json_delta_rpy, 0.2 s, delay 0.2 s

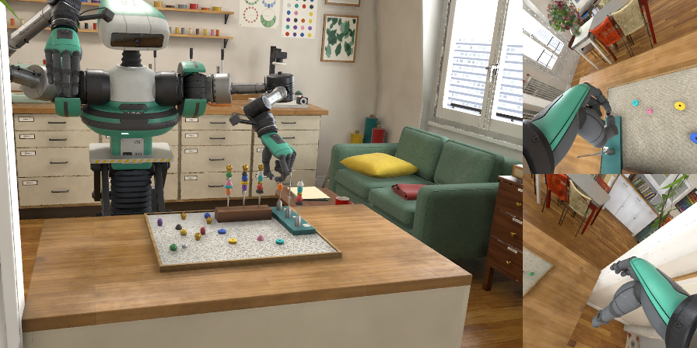R 575 -176 424, 0 0 -100, 100 0 0, 96, tips 15 -12 123, 21 106 124, 4 106 125, -13 107 122, -28 104 102. L 549 353 167, 1 0 -100, -90 -43 -1, 2, tips 18 -34 106, 19 -58 108, 7 -44 65, -10 -42 58, -21 -41 52. Base. Camera 1923 -144 563, -92 30 -25, 30 95 5

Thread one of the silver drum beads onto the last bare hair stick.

{"left": {"position": {"x": -26.4, "y": 25.5, "z": 0.4}, "rotation": {"roll": 0.4, "pitch": 0.0, "yaw": 1.2}, "grip": 0.01}}
